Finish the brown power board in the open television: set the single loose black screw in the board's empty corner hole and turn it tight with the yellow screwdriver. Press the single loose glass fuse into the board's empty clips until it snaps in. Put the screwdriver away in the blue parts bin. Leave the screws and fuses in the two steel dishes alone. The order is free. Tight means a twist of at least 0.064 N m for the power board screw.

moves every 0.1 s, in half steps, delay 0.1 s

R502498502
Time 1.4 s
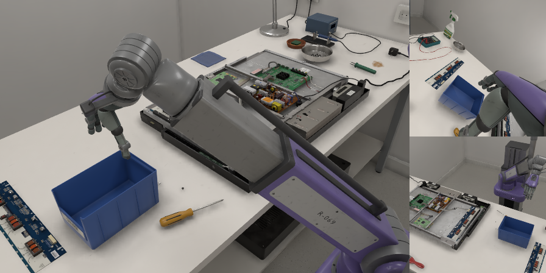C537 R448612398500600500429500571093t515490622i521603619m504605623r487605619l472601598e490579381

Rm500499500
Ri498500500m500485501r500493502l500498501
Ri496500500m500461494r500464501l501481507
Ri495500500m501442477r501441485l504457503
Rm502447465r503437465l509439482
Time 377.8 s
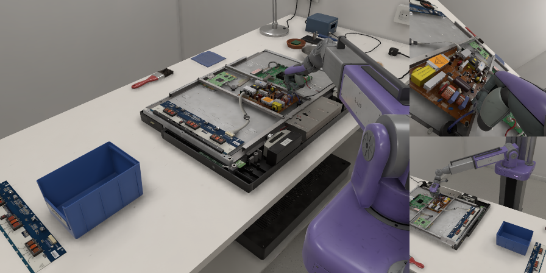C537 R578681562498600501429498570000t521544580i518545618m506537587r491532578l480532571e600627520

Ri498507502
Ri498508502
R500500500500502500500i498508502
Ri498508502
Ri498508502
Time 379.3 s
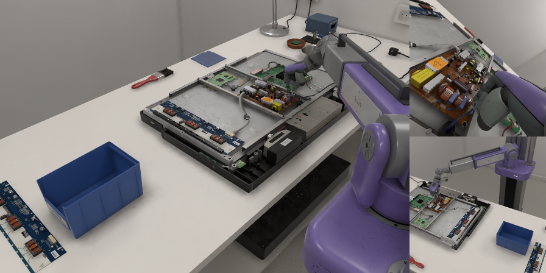C537 R578678562498600501429498571000t521545580i518551620m506537587r491532578l480532571e600625519

R500492498
R500494498
hold
hold
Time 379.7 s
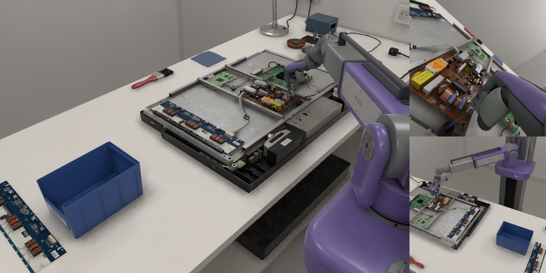C537 R578677562498600501429498571000t521545580i518550619m506537587r491532578l480532571e600624519

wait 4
R497500497502500502500
R494502493507498505500
R490506490510498510500
R487508488511498512500
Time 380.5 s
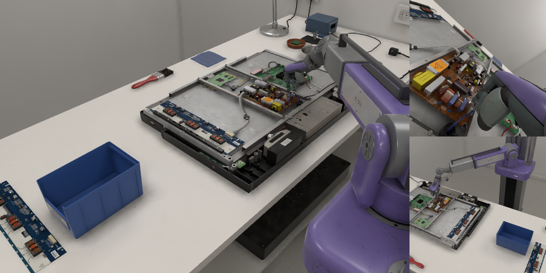C537 R577678561495600506429492570000t521545580i518550619m506537587r491532578l480532571e600626517

R490508492508500507500
R495508495
hold
hold
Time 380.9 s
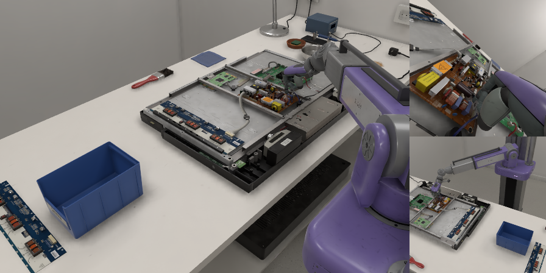C537 R575680560492599509429488570000t521545580i518550619m506537587r491532578l480532571e600628514

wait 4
R500500498
R500502500
R500504500500500502500
R502504498
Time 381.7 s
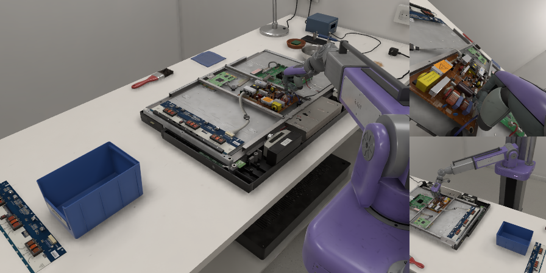C537 R575680560491599509429488570000t521545580i518550619m506537587r491532578l480532571e600629514

R502502498
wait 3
R500500498
R500502500
hold
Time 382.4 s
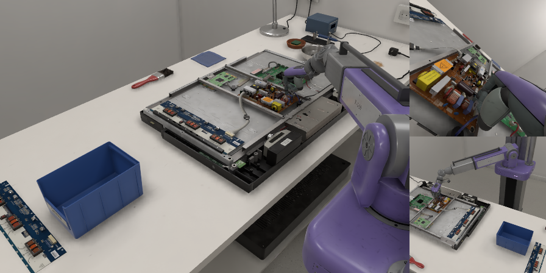C537 R575681560491599509429487570000t521545580i518550619m506537587r491532578l480532571e600630514

R500500498
R500500498
R500502498
hold
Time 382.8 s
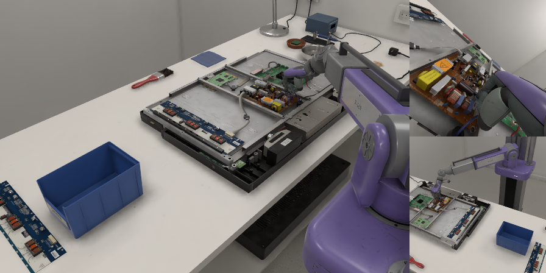C537 R575681560491599509429487570000t521545580i518549619m506537587r491532578l480532571e600630514

R500498498i499501500
hold
hold
hold
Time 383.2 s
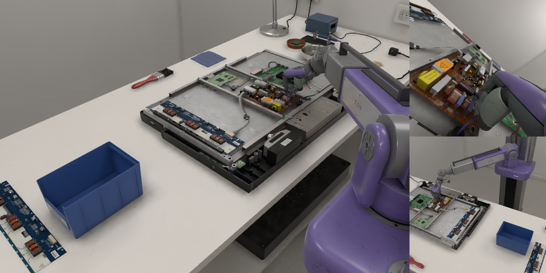C537 R575681560491599509429487570000t521545580i518550619m506537587r491532578l480532571e600630514

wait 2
R500498500
hold
R502498502
hold
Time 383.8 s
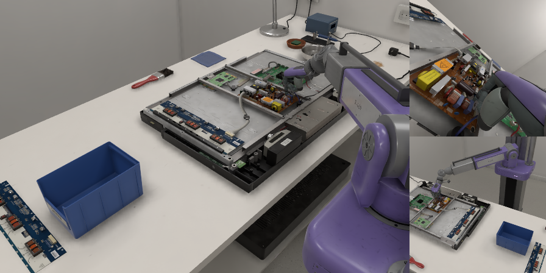C537 R575681560491599509429487570000t521545580i518550619m506537587r491532578l480532571e600630515

hold
R500500500
R502500502
hold
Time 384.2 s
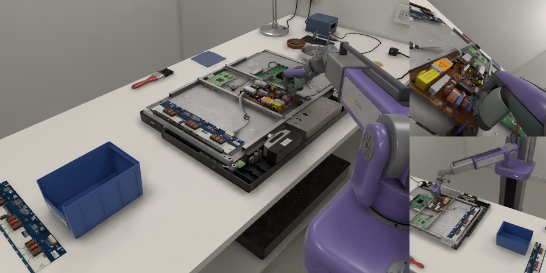C537 R576681561491599509429487570000t521545580i518550619m506537587r491532578l480532571e601630515

hold
R502498500
hold
hold
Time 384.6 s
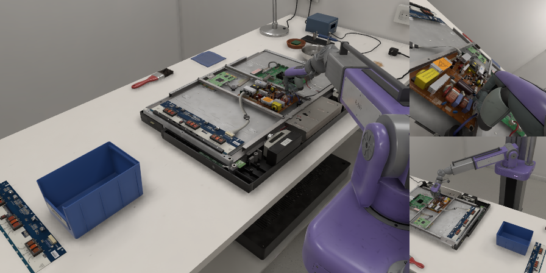C537 R576681561491599509429487570000t521545580i518550619m506537587r491532578l480532571e601630515

R500500500
hold
hold
hold
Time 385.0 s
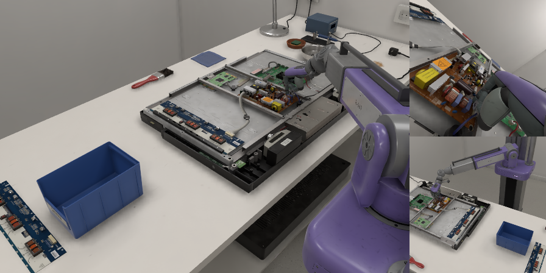C537 R576681561491599509429487570000t521545580i518550619m506537587r491532578l480532571e601630515

hold
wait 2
R500496500500500498500
R500492500497500497500
R498486500492498493500
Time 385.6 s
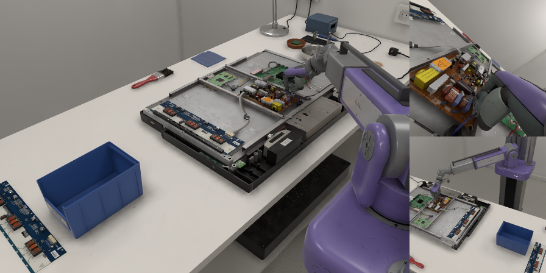C537 R576680561493599507429490570000t521545580i518550619m506537587r491532578l480532571e601629516

R498482502490500492500
R501484504492500490500
R500488502494500491500
R500492500
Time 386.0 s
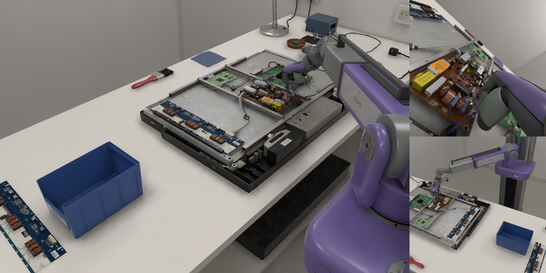C537 R576678562499600502428498570000t521545580i518550619m506537587r491532578l480532571e598624519

hold
R500498498498500500500
hold
R500498500500500500500
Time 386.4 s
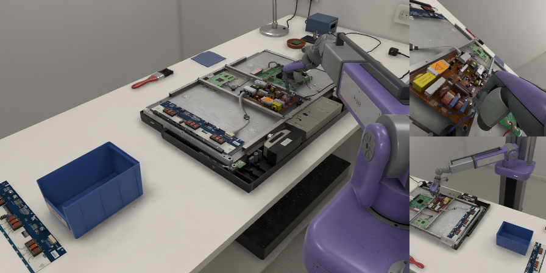C537 R576677562499600501429499570000t521545580i518550619m506537587r491532578l480532571e598624519

hold
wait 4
R497488497498502498500
R495476497497504497500
R495472497497506495500
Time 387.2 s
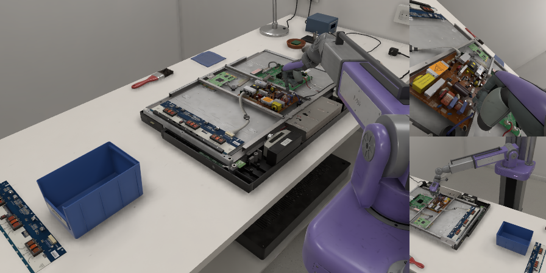C537 R576674561501600500430501571000t521545580i518550619m506537587r491532578l480532571e597622519

R495474497495506497500
R495484497
R498492498
hold
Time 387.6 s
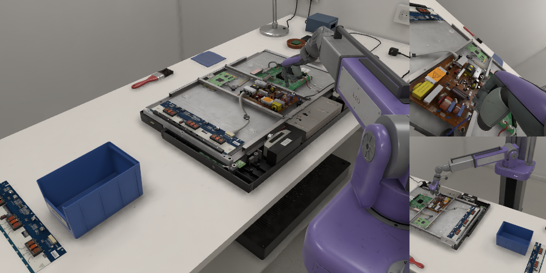C537 R575672561502600498432503573000t521545580i518550619m506537587r491532578l480532571e595618519

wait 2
Rt499500505i499508502
Rt498491525i498525504
Rt495466541i498537503l501501500
Rt494449536i499543498
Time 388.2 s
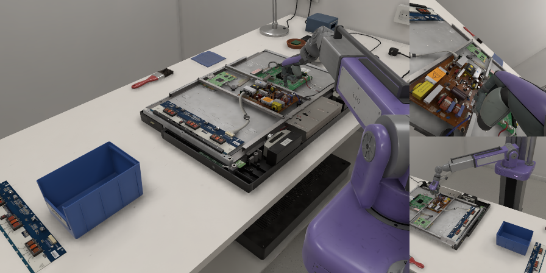C537 R575672561502600498431503573001t519538603i516571623m506537587r491532578l480532571e595618520

Ri500530496l502501500
Rt498474504l501500500
Rt499488499i500507498
Rt500494499l501500500
